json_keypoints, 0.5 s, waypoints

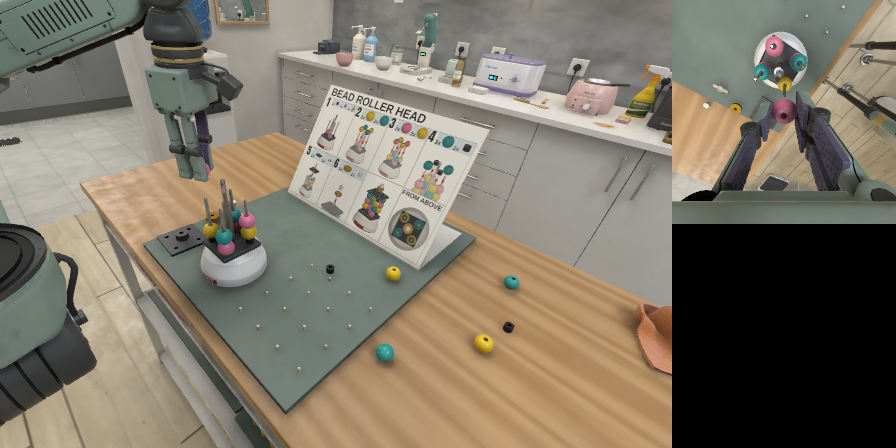R 530 107 230, 0 0 -100, -93 -37 0, 26. Base. Camera 241 -349 470, 69 44 -57, 57 -82 6
{"arm": {"points": [529.7, 106.8, 350.2, 551.1, 115.6, 230.3, 508.4, 98.6, 230.2]}, "base": [0.0, 0.0, 0.000]}

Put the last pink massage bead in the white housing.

{"arm": {"points": [529.6, 107.3, 304.5, 547.3, 114.5, 184.5, 511.6, 100.2, 184.5]}, "base": [0.0, 0.1, 0.000]}
